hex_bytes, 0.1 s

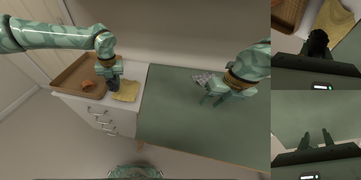R 302 319 194, 0 100 0, 98 0 -21, 42. L -109 333 321, 1 100 -1, 100 -1 6, 35. Base. Head 0 50. Camera 1253, 0 77 64, 100 0 0

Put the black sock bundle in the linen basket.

8008008008008008009EC800800800800800800AE4804818800800800
